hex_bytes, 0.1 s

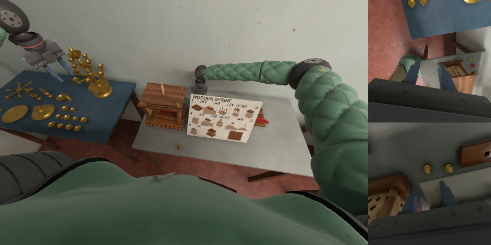R 106 708 619, -4 96 -29, 99 0 -15, 44. L -524 358 456, 0 100 0, 52 0 86, 40. Base. Head 9 59. Camera 1591, 0 86 51, 100 0 0

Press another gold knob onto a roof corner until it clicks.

8187F58597F88067F998A800800800800800800A3B800800800800800
